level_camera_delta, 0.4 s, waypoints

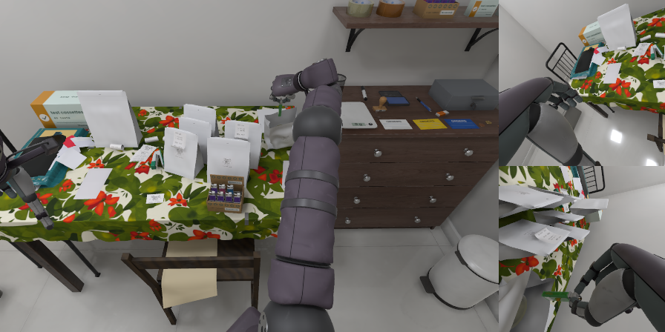R 124 551 927, 4 77 64, -100 -2 9, 0, tips 15 32 139, 15 52 140, 7 38 66, -10 37 57, -23 36 52. L -437 448 344, 0 100 0, 72 0 -70, 114, tips 15 24 137, 21 -109 141, 4 -109 141, -13 -110 136, -28 -111 118. Camera 838, 0 70 72, 100 0 0

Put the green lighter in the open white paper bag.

R499556506501497498500t500508497i501491496m500500500l500500500 L500500500500500500500
